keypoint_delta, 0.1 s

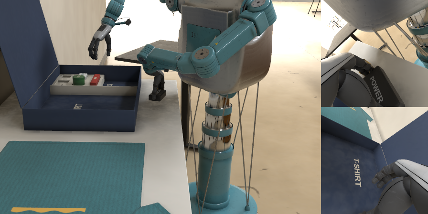R -259 482 1990, 0 100 0, -62 0 -78, 68, tips 15 5 124, 21 88 126, 4 88 126. L -3 627 1889, -1 100 0, -29 -1 -96, 91, tips 15 6 124, 21 -100 125, 4 -100 125. Base. Camera 690, 1 34 94, 100 -2 0

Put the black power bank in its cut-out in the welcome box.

R500500500503500503497500496t500500500i500500500m500500500 L501463476511501513491500488t500480502i499514502m500507500 B500500500
